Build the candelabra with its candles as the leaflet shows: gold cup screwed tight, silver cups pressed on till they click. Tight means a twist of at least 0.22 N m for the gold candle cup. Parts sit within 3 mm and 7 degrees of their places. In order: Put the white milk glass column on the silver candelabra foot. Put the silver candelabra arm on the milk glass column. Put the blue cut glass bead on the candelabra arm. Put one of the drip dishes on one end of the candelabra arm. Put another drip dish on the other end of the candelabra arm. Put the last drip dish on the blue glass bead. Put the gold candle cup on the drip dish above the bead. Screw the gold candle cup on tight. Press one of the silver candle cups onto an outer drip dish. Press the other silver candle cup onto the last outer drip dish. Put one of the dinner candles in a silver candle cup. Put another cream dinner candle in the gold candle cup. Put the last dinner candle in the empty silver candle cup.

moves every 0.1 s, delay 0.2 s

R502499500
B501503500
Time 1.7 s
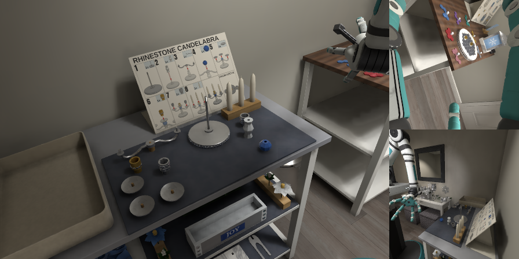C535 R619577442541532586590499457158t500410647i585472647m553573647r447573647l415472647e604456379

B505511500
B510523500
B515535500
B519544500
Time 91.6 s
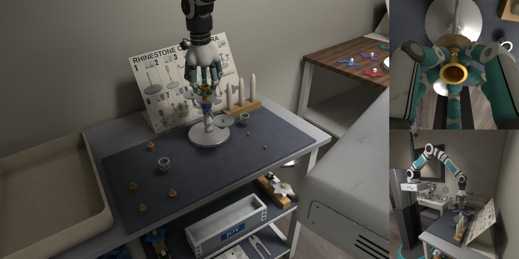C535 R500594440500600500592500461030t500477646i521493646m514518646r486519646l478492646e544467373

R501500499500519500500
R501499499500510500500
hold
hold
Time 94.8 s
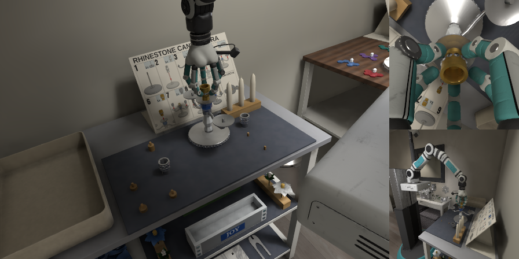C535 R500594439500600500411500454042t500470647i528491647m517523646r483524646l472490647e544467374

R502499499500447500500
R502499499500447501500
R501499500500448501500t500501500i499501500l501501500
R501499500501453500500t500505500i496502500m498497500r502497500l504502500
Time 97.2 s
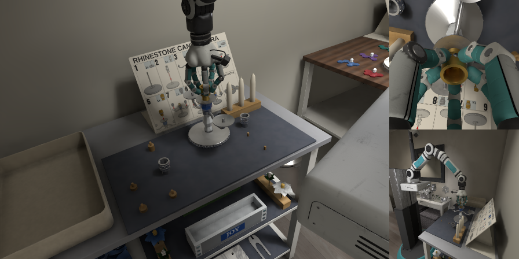C535 R500594439500600500406500533030t500478646i521493646m513519646r486520646l478493647e544467373

R502499501500554501500
R502499501500553501500
R502499501500553500500
R502499501500553500500i487507493r506487493l514505493
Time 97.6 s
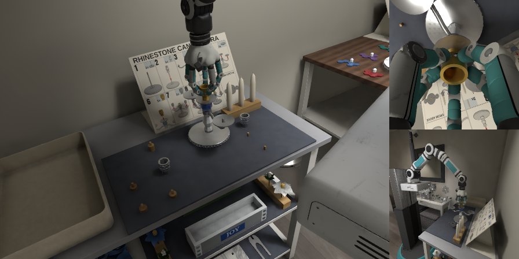C535 R499594439500600500457500590030t500478646i521493646m513519646r486520646l478492647e544467373

R503499500500554500500
R503499500500554501500
R503499500500553500500
R503499500500553500500
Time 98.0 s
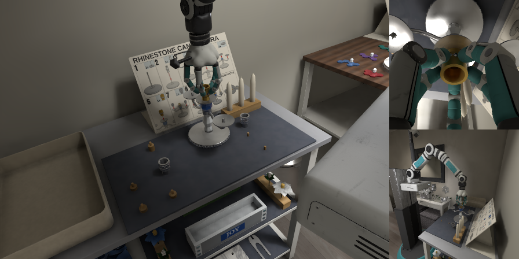C535 R499594439500600500535500594030t500478646i521493646m513519646r486520646l478492647e544467373

R503499500500554500500
R503499500500554500500
R503499499500553500500
R503499499500553500500
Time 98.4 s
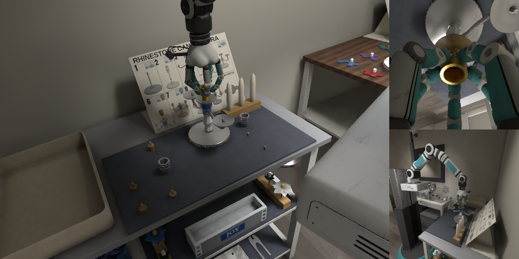C535 R499594440500600500591500541030t500478647i521493646m513519646r486520646l478492647e544468374

R503499499500553500500
R503499499500549500500
R503499499500543500500
R503499498500532499500
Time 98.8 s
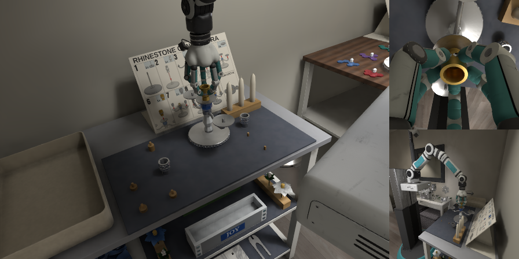C535 R499594440500600500594500465030t500478647i521493646m513519646r486520646l478492647e544467374

R502499498500520499500
R502499498500511500500
hold
hold
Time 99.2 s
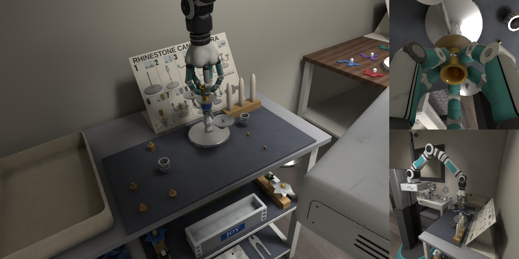C535 R500594440500600500572500430030t500478647i521493646m513519646r486519646l478492647e544467374

R502499499499497500500t500509496i488507493m493489494r505488494l512506494
R502499498499493500500t500504498i495503497m497495497r502494497l506503497
R502499498500482499500t500499500i500499500m501500500r501500500l500501500
R502499498500470499500i501499500r500501500l499500500
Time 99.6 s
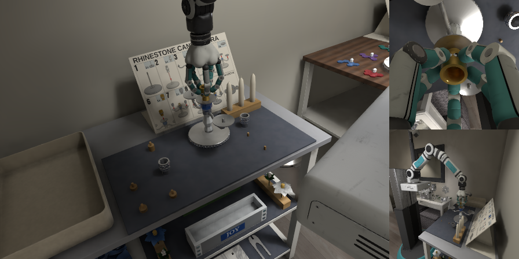C535 R500594440499600500572500430030t500478647i521494646m513519646r485519646l478492647e544467374

R502499498500459500500m501501500r500501500
R502499499500451500500t500500499i501500500r499501500l499500500
R502499499500447500500t500499500i501500500m501502500r499502500l498500500
R501499499500447500500t500495499i505499499m503504500r497504500l495499499
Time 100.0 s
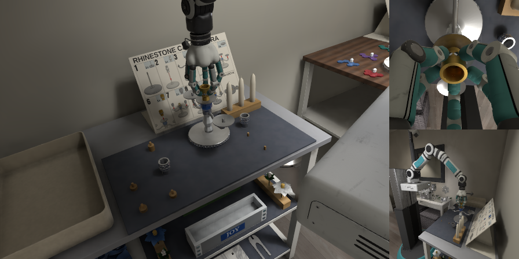C535 R500594440500600500596500471033t500475647i523492647m514520646r485520646l476491647e544467373

R501499499500447500500t500495499l496500499
R501499500500447500500i504498499m502502500
R501499500500447500500t500499500i502499500r500501500l499500500
R501499500500448500500
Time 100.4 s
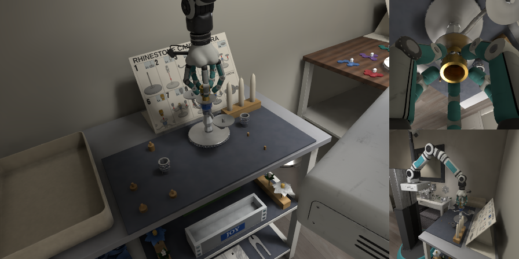C535 R500594439500600500588500547042t500471646i527492646m517524646r483524646l472491646e544467373

R501499499500448500500i500500501m500500501
R501499499500447500500
R501499500500447500500
R501499500500448500500
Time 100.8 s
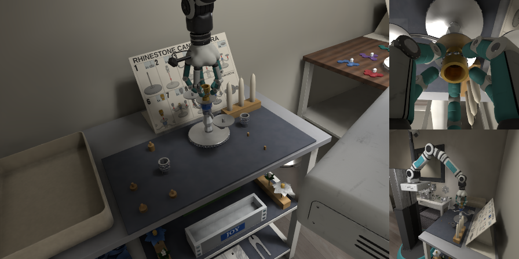C535 R500594439500600500529500596043t500470646i528491646m517524646r483524646l472491646e544467373

R501499500500448500500
R501499499500447500500
R501499499500447500500
R501499499500448500500
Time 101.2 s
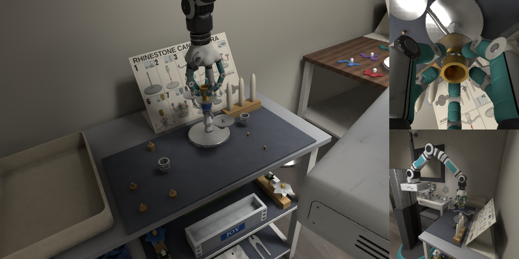C535 R500594440500600500453500588043t500470646i528491647m517524647r483524646l472491646e544467373

R501499500500448500500
R501499500500448500500
R502499500500447500500
R501499499500447500500
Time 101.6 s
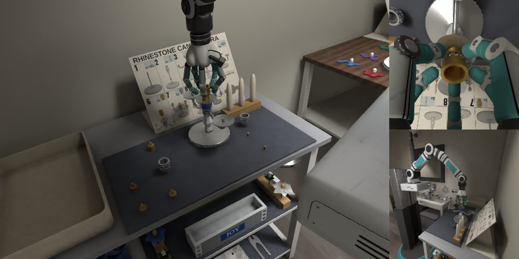C535 R500594440500600500405500530043t500470646i528491647m517524647r483524646l472491646e544467374

R501499499500448500500
R501499500501448500500
R501499500501447500500
R501499499500447500500
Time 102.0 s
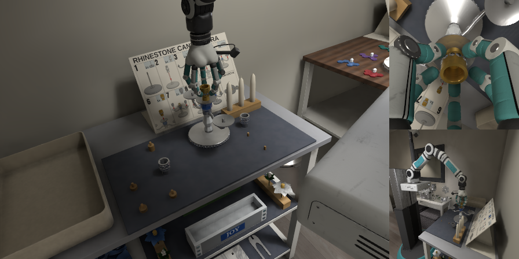C535 R500594439500600500411500454043t500470646i528491647m517524647r483524646l472490646e544467374

R501499499500448500500
R501499500500448500500
R501499500500448500500i499500499m499499499r499500500
R501499499500453500500t500504500i495501499m497496499r501497500l503501500
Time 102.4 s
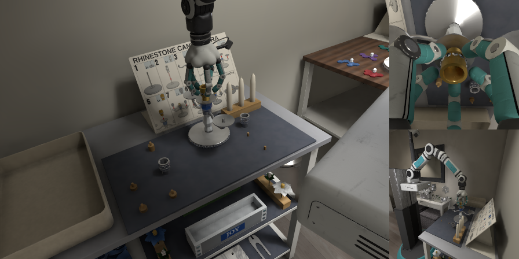C535 R500594440500600500470500405043t500470646i528491647m517524647r483524646l472490646e544467373

R501499499500461500500t500505500i495502500m497495500r502497500l504502500
R501499499500474500500
R502499500500486500500t500505500i496502500m498496500r502497500l504502500
R502499500500498500500t500499500i495502500m497496500r502497500l504501500
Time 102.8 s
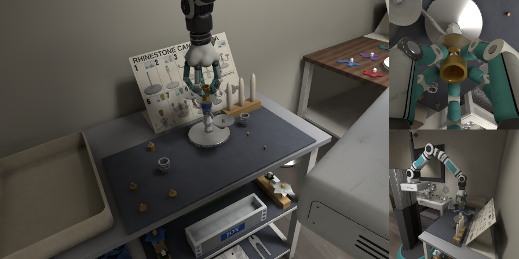C535 R500594439500600500533500405036t500474646i525492646m515520647r484522646l474492646e544467373

R501499499500508501500t500499500i495501500m497495500l502500500
R501499499500520501500t500501499i499500499m499499499r500501500
R501499500500531500500t500506498i494502497m495495496r503496498l506502497
R501500500500541500500t500510496i490504494m492491493r506492495l511503494
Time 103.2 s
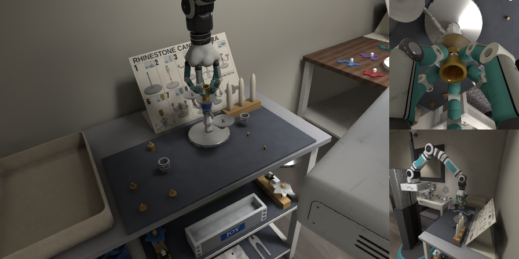C535 R500594439500600500531500405033t500474647i522492648m514518648r485520647l475492647e544467373

R500499500500548500500r506491495l512503494
R501499500500552500500i489504494m491489493r506490495l513502494
R501499500500553500500t500509496i488505494m490488493r507489494l514502494
R501498500500554500500i487505493m490488492l515503493
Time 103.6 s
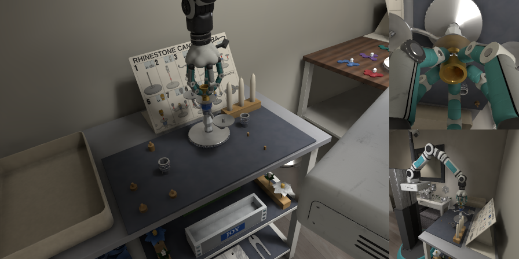C535 R500594439500600500469500405030t500477646i521493646m514518647r486520646l476494646e544467374

R501498500500554500500
R501498500500553500500t500509496r508489494
R501498500500553500500
R501498501500554500500
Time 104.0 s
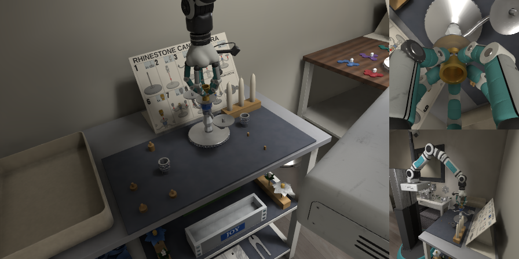C535 R500594439500600500410500456030t500477646i520493646m514517646r486520646l476494646e544467373

R502498501500554500500
R502498501501553500500
R502498501501553500500
R502498500500553500500m489489493r507489494l514501494
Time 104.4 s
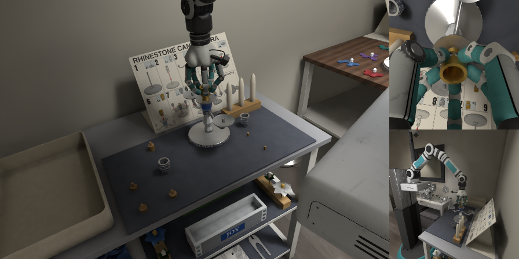C535 R500594439500600500406500533030t500477646i520493646m514517646r487520646l477494646e544467374

R503499500500554501500
R503499500500554501500
R503498500500553500500
R503499500500553500500m488488492
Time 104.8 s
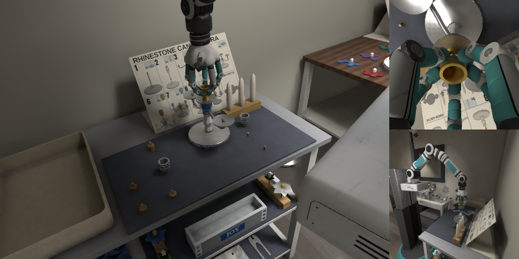C535 R499594439500600500458500591030t500477646i520493646m514517647r487520646l477494646e544467373

R503499500500554500500
R503498499500554500500
R503499499499553500500
R503499499500553500500t500510495i487506493m489489492
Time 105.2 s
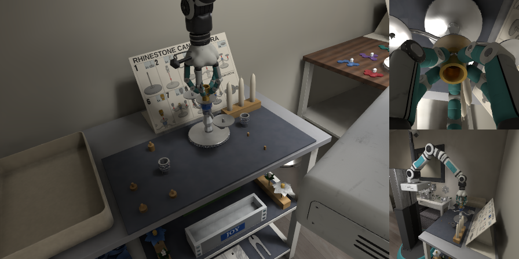C535 R499594440500600500535500594030t500477646i520493646m514517647r487520646l477494646e544467373

R503498499500554500500
R503499499500554500500
R503499499500553500500
R502498498500553500500
